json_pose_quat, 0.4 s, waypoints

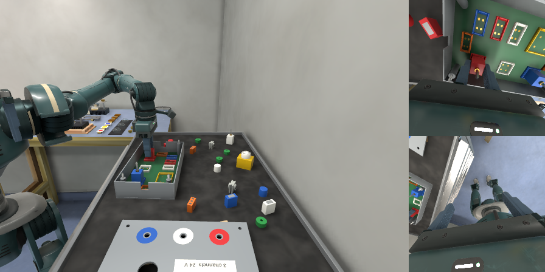R 284 52 1300, 0 0 -100, 0 -100 0, 110. L 200 449 1124, 1 1 -100, 69 -72 0, 30. Base. Camera 799 80 1457, -63 69 -37, 73 68 3
{"right": {"position": [0.284, 0.052, 1.300], "rotation": [0.001, -1.000, 0.000, 0.000], "gripper": 0.110}, "left": {"position": [0.200, 0.449, 1.124], "rotation": [0.003, -0.928, -0.372, -0.008], "gripper": 0.030}, "base": [0.000, 0.000, 0.000]}

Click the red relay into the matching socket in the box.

{"left": {"position": [0.199, 0.448, 1.138], "rotation": [0.002, -0.928, -0.372, -0.004], "gripper": 0.041}}
